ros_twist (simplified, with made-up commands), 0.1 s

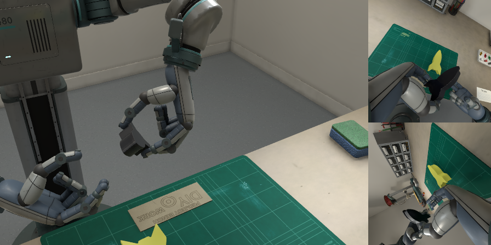R 657 16 1012, 1 87 50, 50 43 -75, 46, tips 15 16 122, 23 78 122, 7 77 123, -8 30 75, -17 31 66. L 630 111 1028, -6 -85 -53, -62 -38 68, 41, tips 16 -15 122, 23 -72 123, 6 -70 123, -8 -28 65, -17 -31 57. Camera 1103 -47 1405, -73 37 -57, 44 90 1

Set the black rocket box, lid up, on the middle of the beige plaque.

right_twist: {linear: {x: 0.001, y: -0.095, z: -0.020}, angular: {x: 0.00, y: 0.00, z: 0.00}}
right_gripper: {position: 0.046}
right_thumb: {thumb_x: 0.000, thumb_y: 0.000, thumb_z: 0.000}
right_index: {index_x: 0.000, index_y: 0.000, index_z: 0.000}
right_middle: {middle_x: 0.000, middle_y: 0.000, middle_z: 0.000}
right_ring: {ring_x: 0.002, ring_y: 0.005, ring_z: 0.017}
right_little: {little_x: 0.000, little_y: 0.008, little_z: 0.010}
left_twist: {linear: {x: 0.007, y: 0.064, z: -0.029}, angular: {x: 0.50, y: -0.26, z: -0.37}}
left_gripper: {position: 0.026}
left_thumb: {thumb_x: 0.000, thumb_y: 0.000, thumb_z: 0.000}
left_index: {index_x: 0.000, index_y: 0.000, index_z: 0.000}
left_middle: {middle_x: 0.000, middle_y: 0.000, middle_z: 0.000}
left_ring: {ring_x: 0.000, ring_y: 0.000, ring_z: 0.000}
left_little: {little_x: 0.000, little_y: 0.000, little_z: 0.000}
